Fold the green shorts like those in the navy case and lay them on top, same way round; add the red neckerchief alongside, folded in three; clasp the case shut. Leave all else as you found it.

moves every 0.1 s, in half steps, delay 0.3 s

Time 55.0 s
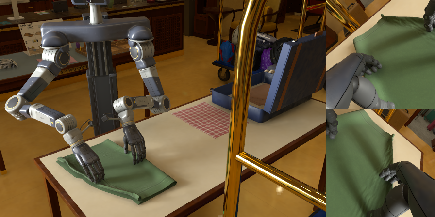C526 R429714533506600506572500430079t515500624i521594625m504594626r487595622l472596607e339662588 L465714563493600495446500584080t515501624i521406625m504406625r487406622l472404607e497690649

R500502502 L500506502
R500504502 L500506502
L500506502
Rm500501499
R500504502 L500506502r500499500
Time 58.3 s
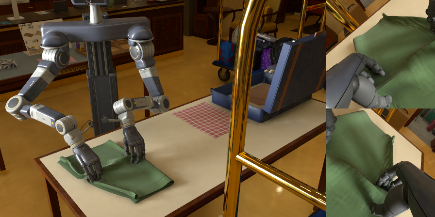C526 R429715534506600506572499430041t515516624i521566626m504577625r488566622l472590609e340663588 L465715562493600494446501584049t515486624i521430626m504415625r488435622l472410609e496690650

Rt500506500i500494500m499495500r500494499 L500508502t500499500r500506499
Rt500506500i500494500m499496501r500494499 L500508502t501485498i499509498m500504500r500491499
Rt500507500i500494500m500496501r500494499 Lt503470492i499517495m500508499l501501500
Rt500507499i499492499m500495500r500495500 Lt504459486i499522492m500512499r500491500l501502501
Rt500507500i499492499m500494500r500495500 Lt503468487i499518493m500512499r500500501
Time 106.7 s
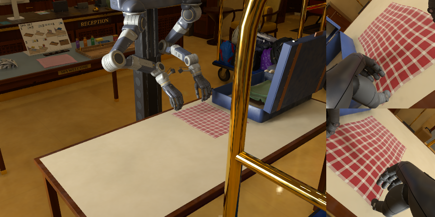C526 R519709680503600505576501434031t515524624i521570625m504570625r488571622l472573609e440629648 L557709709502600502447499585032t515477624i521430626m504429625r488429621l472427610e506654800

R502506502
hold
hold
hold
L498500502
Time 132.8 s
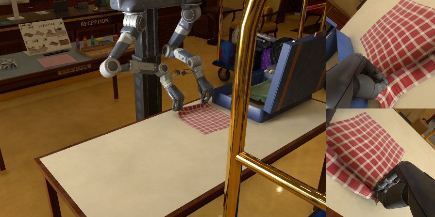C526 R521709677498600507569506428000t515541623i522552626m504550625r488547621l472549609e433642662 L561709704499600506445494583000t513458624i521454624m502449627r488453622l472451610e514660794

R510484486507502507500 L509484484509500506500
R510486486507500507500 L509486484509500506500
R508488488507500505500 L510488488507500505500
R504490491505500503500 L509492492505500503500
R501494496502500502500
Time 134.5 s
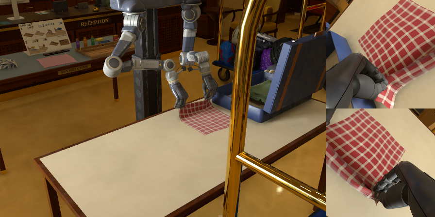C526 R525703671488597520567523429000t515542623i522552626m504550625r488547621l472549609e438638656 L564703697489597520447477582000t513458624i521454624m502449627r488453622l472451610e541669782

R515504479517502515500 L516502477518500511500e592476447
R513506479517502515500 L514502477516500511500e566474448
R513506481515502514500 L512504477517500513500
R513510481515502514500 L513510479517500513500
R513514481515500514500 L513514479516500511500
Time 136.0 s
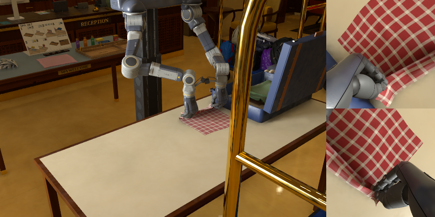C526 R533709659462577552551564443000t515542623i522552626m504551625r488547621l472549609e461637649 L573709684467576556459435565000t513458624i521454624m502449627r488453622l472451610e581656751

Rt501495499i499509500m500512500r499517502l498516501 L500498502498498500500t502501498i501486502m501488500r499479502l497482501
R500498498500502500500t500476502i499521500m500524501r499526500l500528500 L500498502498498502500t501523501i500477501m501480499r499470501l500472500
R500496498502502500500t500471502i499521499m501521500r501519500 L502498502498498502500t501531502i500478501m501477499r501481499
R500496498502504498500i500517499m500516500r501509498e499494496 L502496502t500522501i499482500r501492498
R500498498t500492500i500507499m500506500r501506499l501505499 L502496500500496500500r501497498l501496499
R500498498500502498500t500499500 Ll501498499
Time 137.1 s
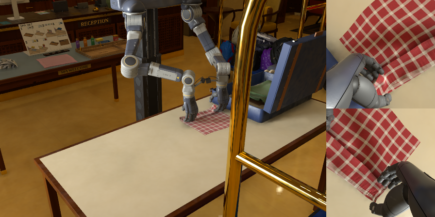C526 R533709657465576555549565442046t515516624i521577625m504577626r488577622l472579609e460636648 L573708683464576553458436564045t515484624i521424626m504423625r488423621l473421609e581656752

L502496502498498502500
R500496498500502500500
R500496500500502500500 L500498502500498500500
R500498500 L500498502500498500500
R498500500500502498500
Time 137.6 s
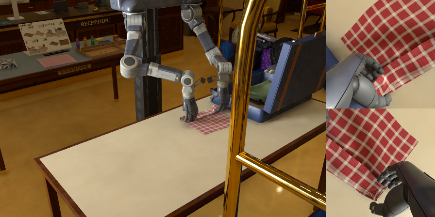C526 R533708656468576557549565441046t515516624i521577625m504577626r488577622l472579609e459636649 L574708683462577552457436564045t515484624i521424626m504423625r488423622l473420609e581656752

hold
R498498502500500500500
hold
Rt500501500r500499500l500498500 L500498500i500501500r500502500l500502500
R502492500495500497500t500506500i500498500m500498500 L502492500495500497500t500495500i500503500m500501500r500506500l500506500
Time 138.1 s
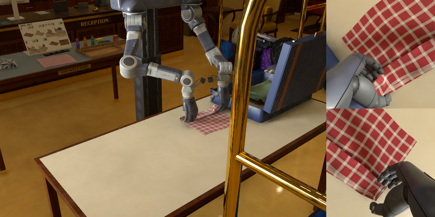C526 R534708656469576557548564440046t515516624i521577625m504577626r488577622l472579609e459637649 L574708683461577551457436563045t515484624i521424626m504423625r488423622l473420609e581656752

R505482495488498492500t500502500 L506484497488500492500t500498500i500501500m500502500r500501500l500501500
R506476491481496487500t500504500i500497500 L509478494481500487500t500495500i500503500r500504500l500504500
R510472490477496484500t500498500i500499500 L511474492479502483500t500501500i500499500r500497500l500498500
R512476488474498482500 L512478490476502482500r500498500
R510484486474496482500t500498500 L512484490476502482500
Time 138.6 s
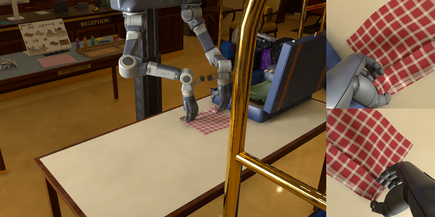C526 R534706655472580552551559437041t515520624i521576625m504576625r488576622l472578609e458636649 L575706682464581546454442567041t515481624i521425626m504424625r488426622l473424609e581657754

R510490486476496482500e482498501 L512490490476500480500e491512528
R512496488476498482500e484500503 L512496488476500480500
R512500488474498482500 L512502488476502482500
R510504488474498482500 L512504490476502482500
R510508488474498482500 L514508489476502480500
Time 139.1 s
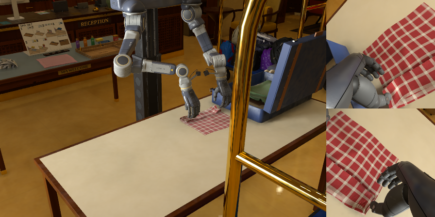C526 R538702650485594531561533428042t515518624i521575625m504575625r488576622l472578609e451635649 L579702678480594526447467578042t515482624i521425626m504425625r488424622l472423609e578660761

R510510488477498484500 L514512489476500482500
R508512490481500487500 L510512490479500485500
R507512495486500490500 L507510493486500488500
R504506497493500493500 L504506497
L500502502498500498500
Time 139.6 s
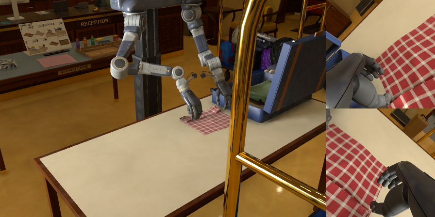C526 R542704645500600508566506425042t515518624i521575625m504575625r488576622l472578609e446639653 L584704673497600505444494583042t515482624i521425626m504425625r488424622l472422609e571665770

hold
R498500502
L500500502
R498504502498500500500 L500506502
R500510502 L500510500
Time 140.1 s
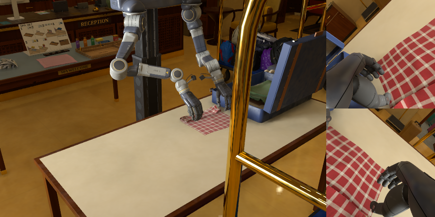C526 R543705644504600503566500425042t515518624i521575625m504575625r488576622l472578609e445642656 L585706672501600500445501583042t515482624i521425626m504425625r488424622l472422609e567666772

R500518502e508500499 L500518500
R500524502498498502500e508502499 L500522500
R500526502e507508505 L498526502500502500500
R501524504e505510507 L500524500
R500518502e505508505 L500518500
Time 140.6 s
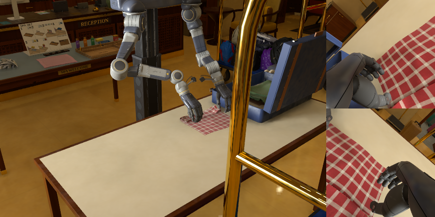C526 R543709644503600502566500425042t515518624i521575625m504575625r488576622l472578609e446642656 L585709672501600500445500583042t515482624i521425626m504425625r488424622l472422609e567666772

R500514500e505504503 L500512500
L500506502
hold
hold
hold
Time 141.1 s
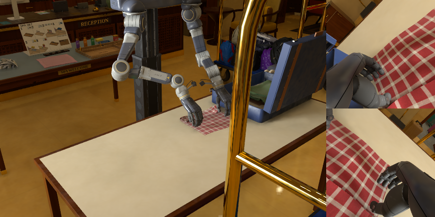C526 R543714644502600502567500425042t515518624i521575625m504575625r488576622l472578609e447644657 L585714671501600500445500584042t515482624i521425626m504425625r488424622l472422609e566666772

hold
L498500502
R498502502 L498502502
R498504502 L500506502
R498504502 L500506502
R500504502 L498506502
R500504502 L498506502
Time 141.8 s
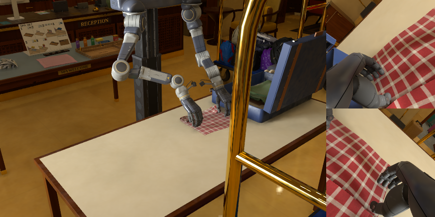C526 R543715644502600502567500425042t515518624i521575625m504575625r488576622l472578609e447644658 L585715671501600500445500584042t515482624i521425626m504425625r488424622l472422609e566666773

R500506502 L500506500
R498506502 L500506502
R498506502 L498506502
hold
hold
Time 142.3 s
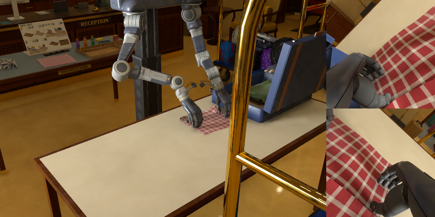C526 R543716644503600502567499425042t515518624i521575625m504575625r488576622l472578609e447645658 L585716671501600500445501584042t515482624i521426625m504425625r488424622l472422609e566666772

L500508502t501500501
hold
Lt501499501i500498500
L498506502
hold
hold
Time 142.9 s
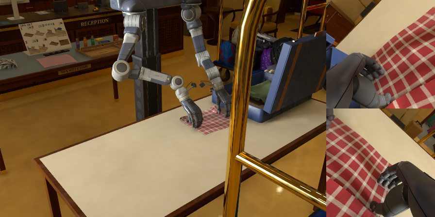C526 R543716644503600501567499425042t515518624i521575625m504575625r488576622l472578609e447645658 L585716671501600500445501584042t515482625i521425625m504425625r488424622l472422609e566666772

R498506502 Lt501499500i500501500
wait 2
Rt500505500i500495500m500495500r500495500l500495500 Lt501493499i500505500m500505500r500505500l500505500
Lt500494500
Ri500495500r500495500l501495500 Li500505500m500505500r500505500l500505500
Rt501505500i500495500m500496500r500495500l501495500 L501508504t500495500i500505500m500505500r500505500l500505500
R500504500i500495500m500496500r500495500l500495500 Lt500494500i500505500m500505500r500505500l500505500
Rt501505500i500495500m500496500r500495500l500495500 L500508502i500505500m500505500r500505500l500505500
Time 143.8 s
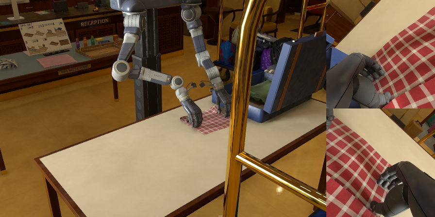C526 R543716644503600502567500425037t514520624i521571625m504572625r488573622l472574609e447645658 L585716671501600500445500584035t515479625i521428625m504429625r488428622l472426609e566666772

Rt500505500i500495500m500496500r500495500l500495500 Lt500493499i500505500m500505500r500505500l500505500
R500506500t500506500i500495500m500496500r500495500l500495500 L502506502t501492499i500505500m500505500r500505500l500505500
Rt500506500i500495500m500496501r500495500l500495500 Li500505500m500505500r500505500l500505500
Rt500502500i500495500m500496501r500495500l500495500 Lt500494500i500505500m500505500r500505500l500505500
R498504500i500494500m500495500r500495500l500494500 L499508504t500496500i500505500m500505500r500506500l500505500
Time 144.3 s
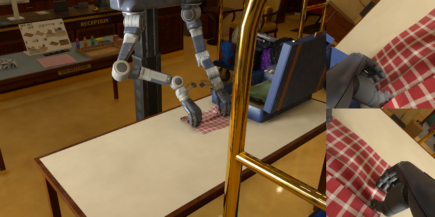C526 R543716644502600502567500425026t515523625i521564625m504566625r488565622l472566609e448645658 L585716671500600500445500584026t514477625i521435626m504436625r488436622l472434609e567666772

Ri500494500m500495500r500495500l500494500 Lt500495500i500506500m500505500r500506500l500505500
R498504500i500494500m500495500r500494500l500494500 Lt500494500i500506500m500505500r500506500l501505500
Ri500494499m500495500r500494500l500494500 Lt500494500i500506500m500505500r500506500l501505500
R498506500i500493499m500495500r500494500l501494500 L500506502t500493499i500507499m500505500r500506500l500505500
Rm500495500r500494500 Lt500491499i500507499m500505500r500505500l500505500
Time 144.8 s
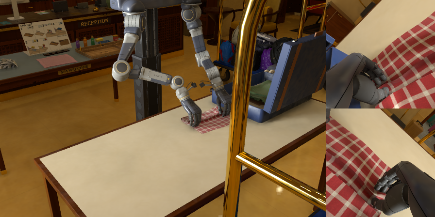C526 R543716644502600502567500425016t515526625i521555626m504559625r488557622l472557609e448645658 L585716671501600499445501584010t515469625i521443626m504444625r488445622l472442609e566666772

Rm500495500 Lm500505499l500504500
Rm500495500 Lt500491499m500503500
Rt500503499i500501500m500497500 Lt501487497i499505498m500503499
Rt502520495i499495498m500497498 Lt503471489i498514494m501507496
Rt503535488i498487494m500494496 L500506502t505458479i497522489m501512493
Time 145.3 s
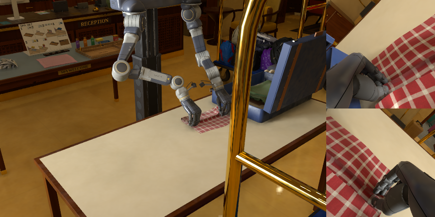C526 R543716644503600502567500425008t515526625i521547624m504551625r488548622l473550610e448645658 L585716671501600500445500584000t515466626i522450625m504451626r487453622l472450609e566666772

Rt505542480i498482490m501490494 Lt506454475i496523488m501513493
Ri497480490 Lt506455475
R498504500t505535481m501490495
Rt505535482i496479489 L501506504
R498506500t505537481i497478488m500489495
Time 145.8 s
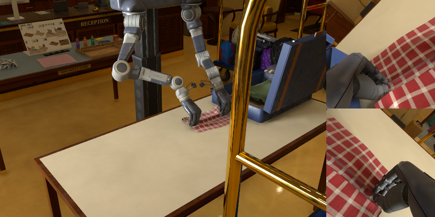C526 R543716644503600502567500425000t516536623i523547625m504548624r488547622l473549609e448645658 L585716671501600500445500584000t515464626i521451625m505452626r487453622l472451609e566666772

Rm500488495 L501508504
hold
Rt505537481i497478488m501488494
hold
R498506500
